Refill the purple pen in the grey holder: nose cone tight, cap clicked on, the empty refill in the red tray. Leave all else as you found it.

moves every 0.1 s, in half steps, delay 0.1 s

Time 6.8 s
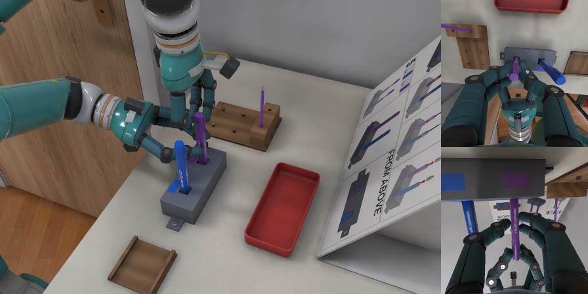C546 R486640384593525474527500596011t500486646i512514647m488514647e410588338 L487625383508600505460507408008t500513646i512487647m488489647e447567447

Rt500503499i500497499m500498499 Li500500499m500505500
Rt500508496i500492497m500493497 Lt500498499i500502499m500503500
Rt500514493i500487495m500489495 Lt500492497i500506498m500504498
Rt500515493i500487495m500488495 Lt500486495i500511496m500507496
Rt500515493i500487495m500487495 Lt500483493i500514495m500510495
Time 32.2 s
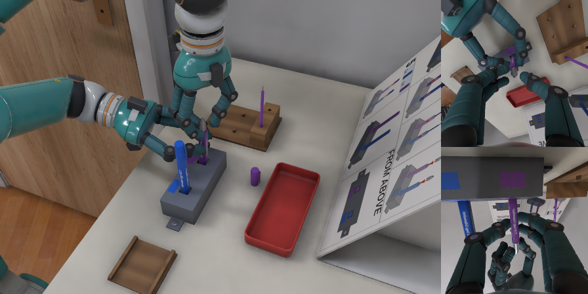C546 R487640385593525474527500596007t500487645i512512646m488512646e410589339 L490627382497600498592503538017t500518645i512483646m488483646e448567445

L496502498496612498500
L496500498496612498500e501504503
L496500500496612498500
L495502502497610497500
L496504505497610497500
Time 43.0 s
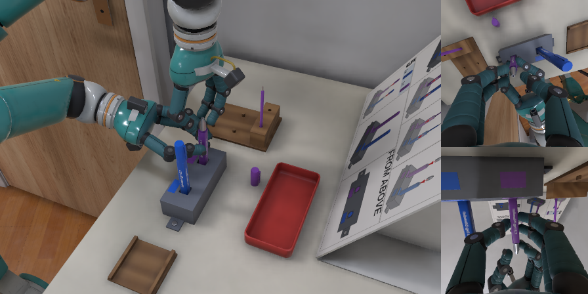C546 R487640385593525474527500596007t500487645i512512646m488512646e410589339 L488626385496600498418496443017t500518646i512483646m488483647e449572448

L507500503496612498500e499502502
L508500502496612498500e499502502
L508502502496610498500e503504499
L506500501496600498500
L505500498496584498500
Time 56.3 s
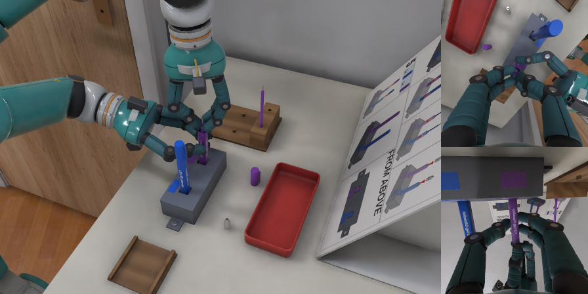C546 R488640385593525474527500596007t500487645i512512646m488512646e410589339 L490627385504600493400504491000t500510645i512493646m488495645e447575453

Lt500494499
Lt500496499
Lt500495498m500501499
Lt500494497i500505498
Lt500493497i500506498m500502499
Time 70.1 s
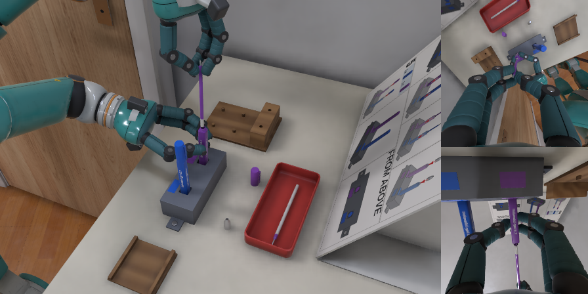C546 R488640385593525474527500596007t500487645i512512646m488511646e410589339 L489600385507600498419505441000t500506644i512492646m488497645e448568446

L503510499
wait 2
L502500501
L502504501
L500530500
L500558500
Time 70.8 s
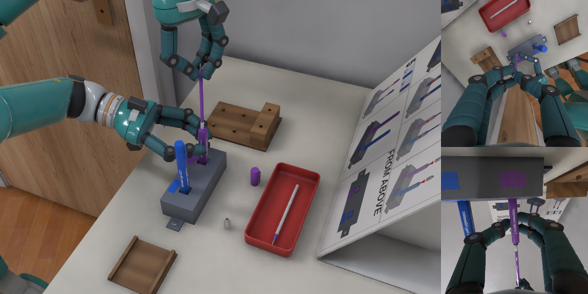C546 R488640385593525474527500596007t500487645i512512646m488511646e410589339 L489603385507600498419505441000t500506644i512492646m488497645e448569447

L500574500e497518516
L500578500e495514515
L498574499
L498566499
L500548500
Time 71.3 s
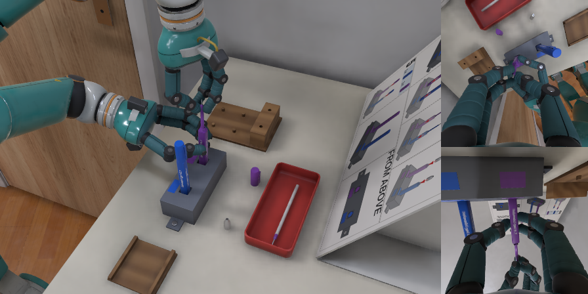C546 R488640385593525474527500596007t500487645i512512646m488511646e410589339 L488622385507600498419505441000t500506644i512492646m488497645e447574451

L502526501
L502512501
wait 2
Lt500495498i500508497
Lt500497499i500506498m500502499
Lt500499500i500502500m500501500
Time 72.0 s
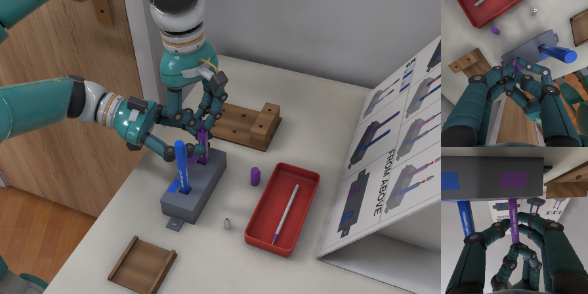C546 R488640385593525474527500596007t500487645i512512646m488511646e410589339 L488627385507600498419505441000t500507644i512493646m488497645e447575452

Lt500501500i500499500m500499500
Lt500502500i500498500m500498500
Lt500503500i500496500m500496500
Lt500504500i500495500m500495500
Lt500510500i500490500m500488501
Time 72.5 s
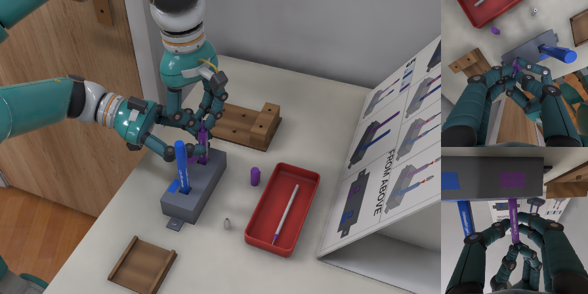C546 R488640385593525474527500596007t500487645i512512646m488511646e410589339 L488627385507600498419505441000t500510645i512490646m488495645e447575452

Li500493500m500488501
hold
Lm500495501
L502498501
L502486501
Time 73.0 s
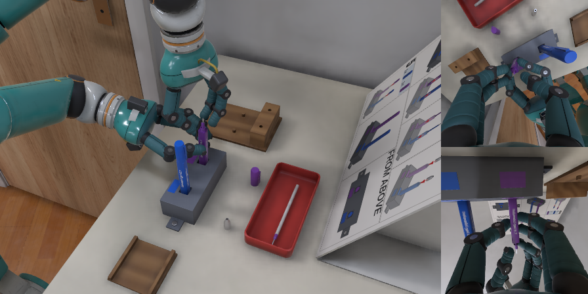C546 R488640385593525474527500596007t500487645i512512646m488511646e410589339 L488627385507600498419505441019t500519645i512482647m488483646e447575452

L502470496500498500500m500499500
L505452485500494500500
L511446467500488500500
L521464439503476499500
L529488414503468499500e540480413
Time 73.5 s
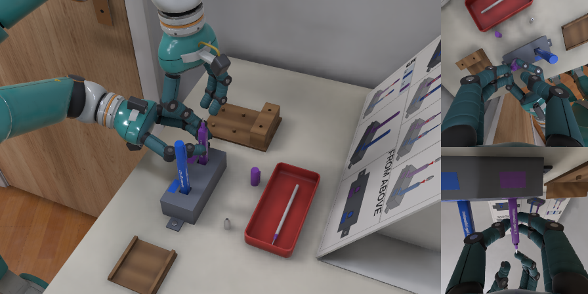C546 R488640385593525474527500596007t500487645i512512646m488511646e410589339 L490617380508600499424505436020t500519645i512482647m488482646e451571443

L532506402501462498500e539482401
L531518404501460498500
L524550425501460498500
L518578451501464498500
L511598476501474498500
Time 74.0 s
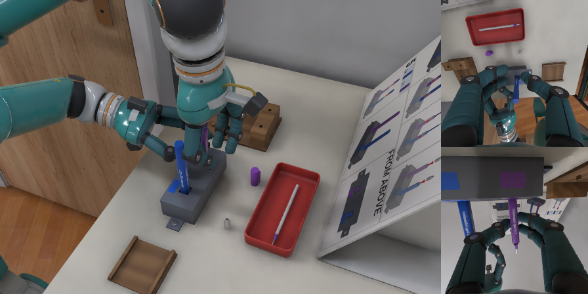C546 R488640385593525474527500596007t500487645i512512646m488511646e410589339 L496621358508600503448507415020t500519645i512482647m488482646e459570424

L505600494499484497500
L502592501
L501572503
L500540500500500500500
hold
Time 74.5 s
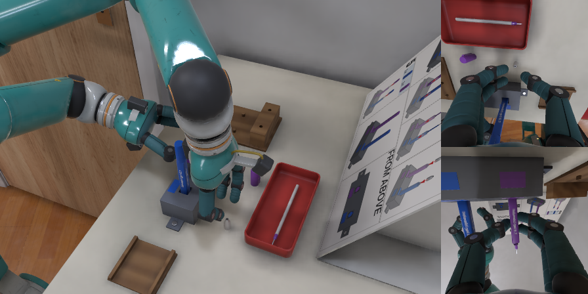C546 R488640385593525474527500596007t500487645i512512646m488511646e410589339 L497646355508600505461507408020t500519645i512482647m488482646e463580421

hold
L502500501
L502504501
L502518501e499500502
L501532503
L502532501
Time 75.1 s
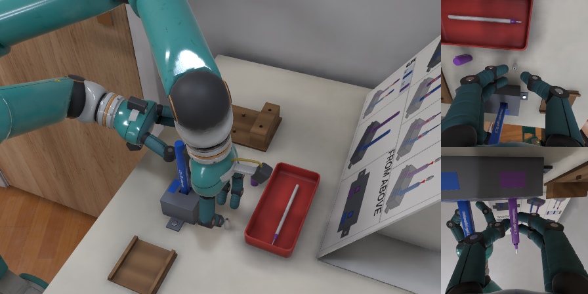C546 R488640385593525474527500596007t500487645i512512646m488511646e410589339 L497649355508600505461508408020t500519645i512482647m488482646e463581421

L502526501
L502520501
L502516501
L502510501
hold
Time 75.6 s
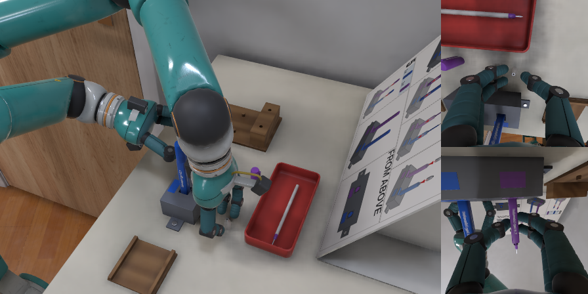C546 R488640385593525474527500596007t500487645i512512646m488511646e410589339 L497655355508600505461508408020t500519645i512482647m488482646e463583421

hold
hold
Lt500496500i500505500m500505500
L501500498
Li500505500
Lt500496500i500505500m500505500
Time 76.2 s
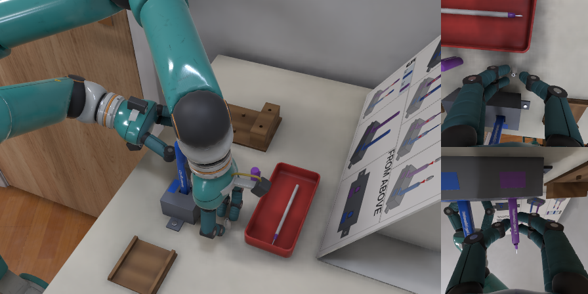C546 R488640385593525474527500596007t500487645i512512646m488511646e410589339 L497655355508600505461508408013t500515645i512486647m488486646e463583421

Lt500496500i500505500m500505500
Li500505500m500505500
Lt500496501i500505500m500505500
Lt500501500i500500499m500505500
L502502501i500500499m500505500
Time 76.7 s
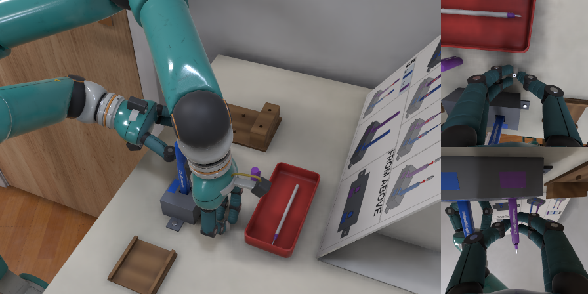C546 R488640385593525474527500596007t500487645i512512646m488511646e410589339 L497655355508600505461508408004t500512646i512490647m488492647e463583421

Lt500497498i500505498m500501499
Lt500491497i500508498m500503498
Lt500487495i500511496m500506496
hold
Li500512495
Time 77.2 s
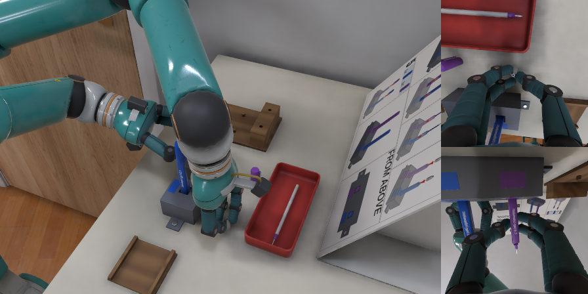C546 R488640385593525474527500596007t500487645i512512646m488511646e410589339 L497655355508600505461508408000t500509644i512489647m488498644e463583421

hold
Lt500492497i500513495
hold
hold
L502494501
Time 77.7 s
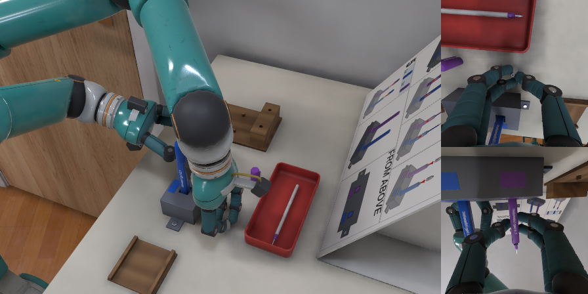C546 R488640385593525474527500596007t500487645i512512646m488511646e410589339 L497655355508600505461508408000t500509644i512490647m488499643e463583421

L502482501
L503464499
L501442498
L500426500500490500500
L502418501500472500500
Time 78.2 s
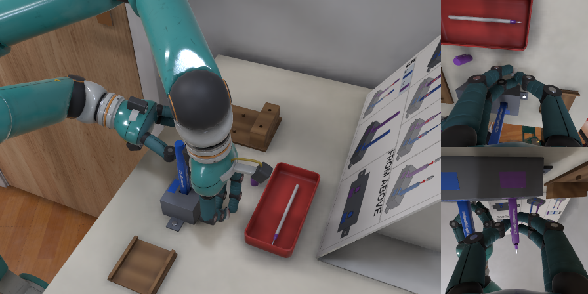C546 R488640385593525474527500596007t500487645i512512646m488511646e410589339 L497645355508600504461507408000t500509645i512490647m488499643e463580421

L502422501500448500500e490458484
L501434498500424500500
L501448498500410500500
L502456501500404500500
L502460505501404498500i500514494
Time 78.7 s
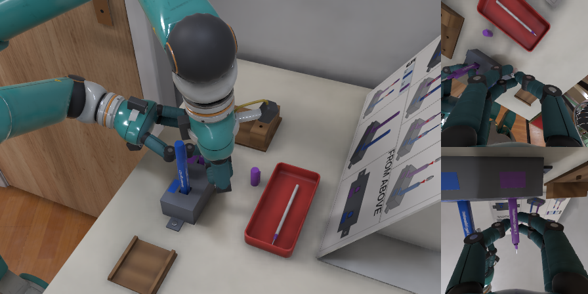C546 R488640385593525474527500596007t500487645i512512646m488511646e410589339 L497626355503600509532508406000t500509645i512490647m488499643e460570416

L501462507501404498500
L501466512500404500500e491480496
L500472520500404500500e490478502
L497476525500404500500
L496482529502404501500
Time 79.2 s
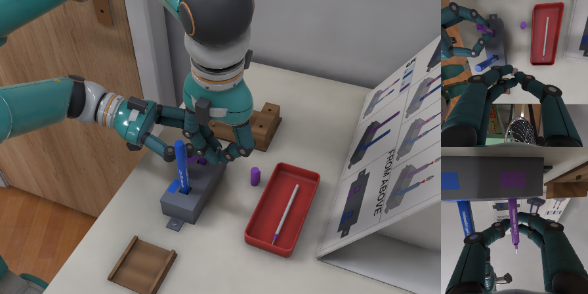C546 R488640385593525474527500596007t500487645i512512646m488511646e410589339 L496616359495599509594508467000t500509645i512490647m488499643e458565416

L496486531502404501500
L497490534500404500500
L497496536500404500500
L496502538501404503500e485492542
L495502540501404503500e482490544
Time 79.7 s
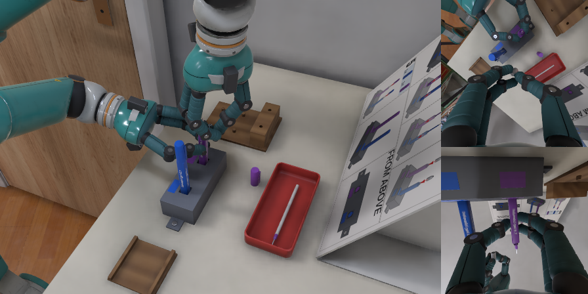C546 R488640385593525474527500596007t500487645i512512646m488511646e410589339 L495614368489599503584508553000t500509645i512490647m488499643e455563426

L494500541499404502500
L493502543499404502500
L492502545499404502500
L492508547501410503500
L492514545501420503500
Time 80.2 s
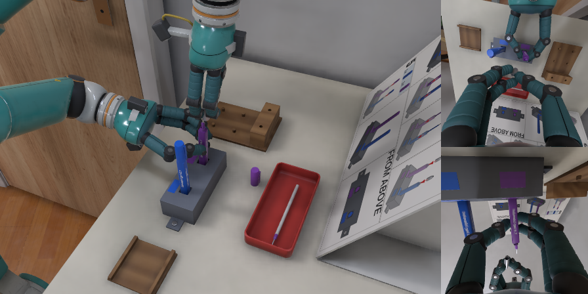C546 R488640385593525474527500596007t500487645i512512646m488511646e410589339 L492615380490599493512509599000t500509645i512490647m488499643e449564441

L493520534500444500500
L497524516500474500500
L500522504
Li500515493
hold
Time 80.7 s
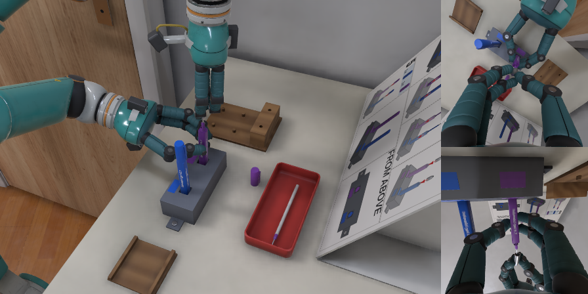C546 R488640385593525474527500596007t500487645i512512646m488511646e410589339 L491619384492599490485508599000t500509645i512490647m488499643e447566447

L502500501
hold
L502502501496500500500
L503506503486500502500
L502510505480500504500
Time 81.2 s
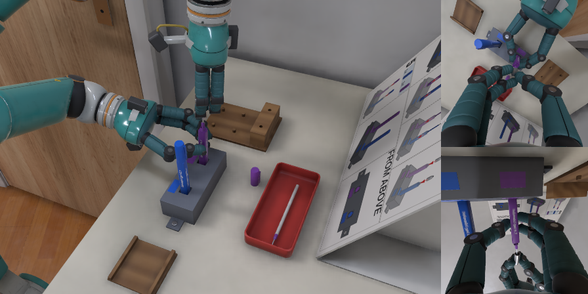C546 R488640385593525474527500596007t500487645i512512646m488511646e410589339 L491619385491599486486513598000t500509645i512490647m488499643e446567448

L502512505480500504500
L501514503486500502500
L500514500
L500512500
L502512501e498496499
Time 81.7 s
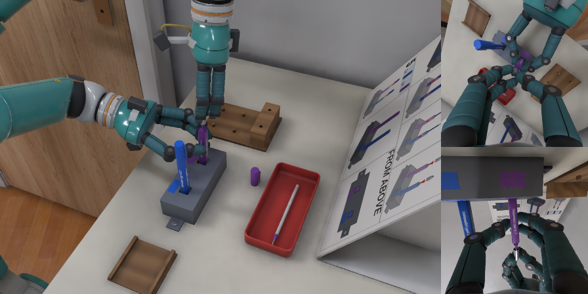C546 R488640385593525474527500596007t500487645i512512646m488511646e410589339 L491623385489596476485522596000t500509645i512490647m488499643e444570453

hold
hold
L502502501
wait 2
L500506500
L500510500
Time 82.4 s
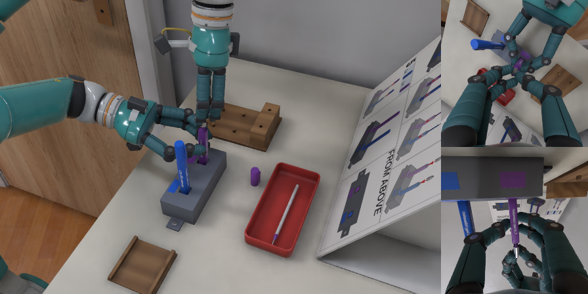C546 R488640385593525474527500596007t500487645i512512646m488511646e410589339 L491624385489596476485522596000t500509645i512490647m488499643e444569452

L502512501
L502512501
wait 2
Lt500495498i500511495
Lt500498500i500504499m500501500
Lt500501500i500499500m500499500
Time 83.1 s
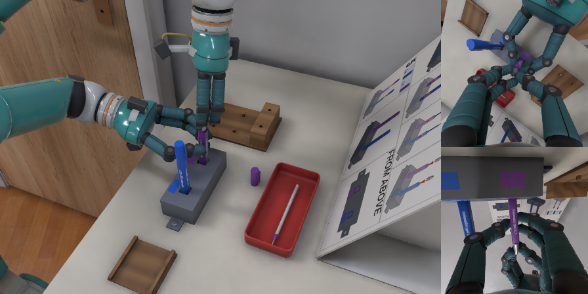C546 R488640385593525474527500596007t500487645i512512646m488511646e410589339 L491626385489596476485522596000t500509645i512489647m488499643e444570453

Lt500502500i500498500m500498500
Lt500504500i500497500m500496500
Lt500505500i500497499m500495500
L503502499t500507500i500494499m500489502
Lt500505500i500496499m500489502
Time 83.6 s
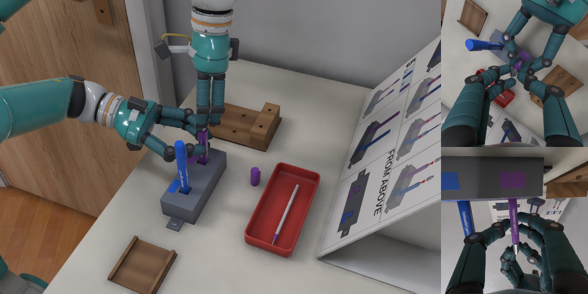C546 R488640385593525474527500596007t500487645i512512646m488511646e410589339 L491626385489596476485522596008t500515645i512485647m488493644e444570453

Li500498500m500491503
Lm500494502
L502500501503500499500
L501502498512500497500
L502502496523500493500
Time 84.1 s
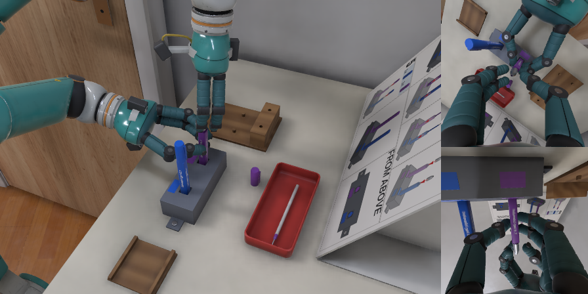C546 R488640385593525474527500596007t500487645i512512646m488511646e410589339 L491626385490597480485519597017t500518645i512483647m488484647e445569451

L503502495528500491500
L502504496528500491500
L501504498518500495500
hold
hold
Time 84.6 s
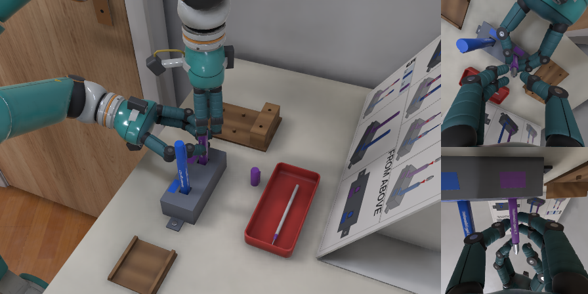C546 R488640385593525474527500596007t500487645i512512646m488511646e410589339 L491627384496600498486502599017t500518645i512483647m488484647e447566445

Lt500497501i500505500m500504500
Lt500496501i500506500m500505500
L499500502t500496500m500505500
Lt500494500i500506500m500505500
L502502501t500494500i500501500m500505500
Li500501499m500505500
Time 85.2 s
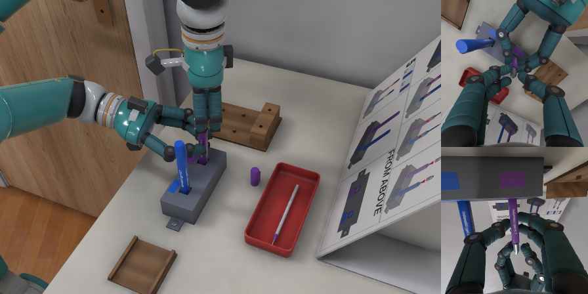C546 R488640385593525474527500596007t500487645i512512646m488511646e410589339 L491626385496600498486502599007t500512646i512488648m488489647e447566446

Lm500505500
Lt500497498i500505498m500501499
Lt500493497i500509498m500504498
Lt500489495i500512496m500506497
L502502501t500489495i500512496m500507497
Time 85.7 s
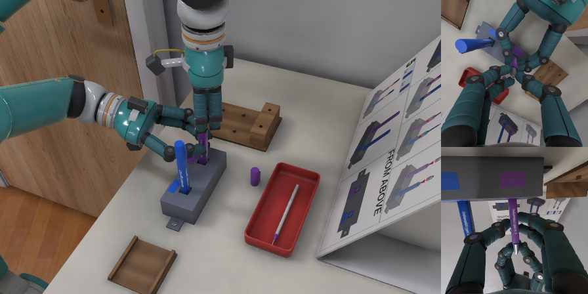C546 R488640385593525474527500596007t500487645i512512646m488511646e410589339 L491627385496600498486502599001t500509645i512488647m488495646e447566446

L502504501500506500500t500489494i500512495
L503504499498528499500t500489495i500513495
L503502497498556499500
L503502495499582497500e503498495
L501502494497602497500
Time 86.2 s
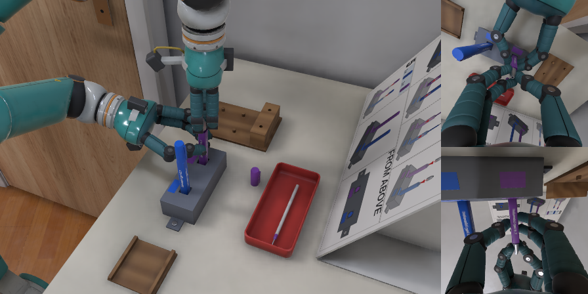C546 R488640385593525474527500596007t500487645i512512646m488511646e410589339 L491627384496600498515503599000t500508645i512488647m488498644e448566445

L501502494497610497500
L498504495496612498500
L498502495496612498500
L497502497497610497500e499502502
L495502497497610497500
